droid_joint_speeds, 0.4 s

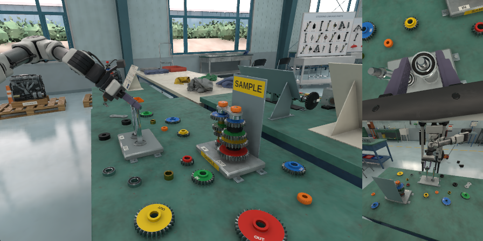R joints -59 104 88 142 125 67 -81, 687 -105 189, 68 -18 -71, -25 -97 1, 41. Torso joints 636. Base. Camera 381 -800 389, 56 75 -35, 79 -61 -3

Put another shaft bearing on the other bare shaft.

[0.11, -0.33, 0.61, -0.03, 0.73, -0.01, -0.18, 0.71, 0.005, 0.000, 0.000, 0.000]
